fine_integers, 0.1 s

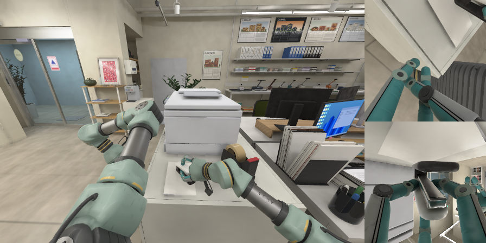R 406 395 96, 5 86 -52, -85 31 43, 23, tips 0 -21 146, 16 8 145, -17 8 145. L 231 576 82, 45 -41 -79, 48 -63 61, 26, tips 0 -34 130, 13 -13 155, -10 -5 154. Camera 89 72 512, 64 68 -37, 73 -68 0
40622,39484,9631,-11197,20791,11392,2255,0,-2053,14570,1646,848,14518,-1675,849,14523,23060,57615,8155,23780,8546,4074,2621,0,-3388,12987,1298,-1293,15480,-1006,-471,15441

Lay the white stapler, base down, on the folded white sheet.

40401,41169,9331,-11463,20669,11483,767,0,-782,13992,463,112,13892,-628,-107,13904,23057,57604,8156,23775,8542,4075,2677,0,-3327,13033,1315,-1289,15481,-1561,-776,15545
